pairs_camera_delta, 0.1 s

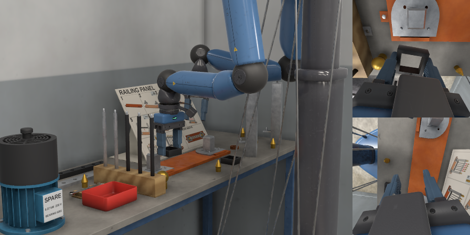R 66 -2 1834, -9 99 -11, -95 -5 32, 49. L -22 105 1689, 1 98 17, 73 -12 68, 56. Base. Camera 483, -1 -99 -17

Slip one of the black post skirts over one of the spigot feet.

R: position x=-1 y=+0 z=+0 | L: position x=-34 y=-18 z=+30 rotation rx=-0.6 ry=-5.9 rz=-1.0 grip=-10 | base forward=+0 left=+0 turn_left=+0.0
